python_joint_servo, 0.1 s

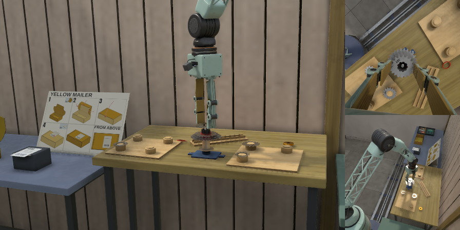R joints 35 40 105 0 34 -80, 651 -434 139, 0 0 -100, 71 -70 0, 71. Torso joints 229. Base. Camera 228 912 463, 37 -90 -21, -93 -37 -4
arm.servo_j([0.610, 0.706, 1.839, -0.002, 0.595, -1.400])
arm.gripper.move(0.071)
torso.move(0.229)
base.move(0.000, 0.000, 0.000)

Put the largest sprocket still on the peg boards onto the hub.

arm.servo_j([0.610, 0.715, 1.842, -0.002, 0.583, -1.400])
arm.gripper.move(0.063)
